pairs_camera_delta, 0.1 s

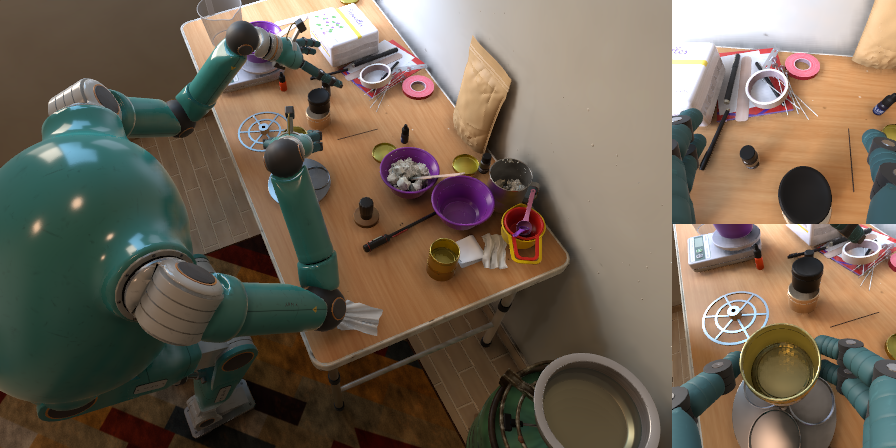R -90 -190 1195, 2 -30 95, 100 -4 -3, 56, tips 0 -40 146, 12 32 146, -12 34 147. L -28 -393 1313, 75 5 66, 40 75 -52, 126, tips 0 75 145, 12 -74 147, -12 -74 147. Base. Camera 1030, -5 -55 -84

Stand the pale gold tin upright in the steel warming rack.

R: position x=-28 y=-1 z=+19 rotation rx=-0.1 ry=-1.4 rz=-2.1 grip=-14 thumb thumb_x=+0 thumb_y=+5 thumb_z=+0 index index_x=+0 index_y=-3 index_z=-1 middle middle_x=+0 middle_y=-5 middle_z=-1 | L: position x=+0 y=+0 z=+0 | base forward=+0 left=+0 turn_left=+0.0
